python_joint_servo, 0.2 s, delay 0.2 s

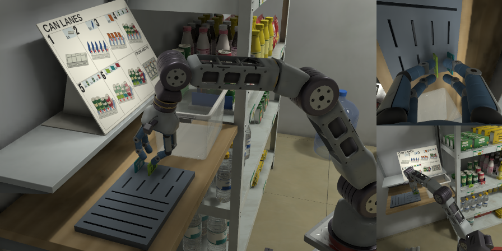R joints 29 28 55 -9 84 33, 854 -348 69, 13 -24 -96, 45 -85 27, 13, tips 18 -15 146, 18 15 146, -18 15 147, -18 -15 147. Torso joints 65. Base. Camera 1387 407 600, -59 -68 -44, -75 66 -1
arm.servo_j([0.498, 0.481, 0.962, -0.156, 1.468, 0.579])
arm.gripper.move(0.013)
arm.move_thumb(0.018, -0.015, 0.146)
arm.move_index(0.018, 0.015, 0.146)
arm.move_middle(-0.018, 0.015, 0.147)
arm.move_ring(-0.018, -0.015, 0.147)
torso.move(0.065)
base.move(0.000, 0.000, 0.000)

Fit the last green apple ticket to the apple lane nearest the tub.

arm.servo_j([0.498, 0.464, 1.052, -0.158, 1.397, 0.591])
arm.gripper.move(0.014)
arm.move_thumb(0.018, -0.014, 0.146)
arm.move_index(0.018, 0.015, 0.147)
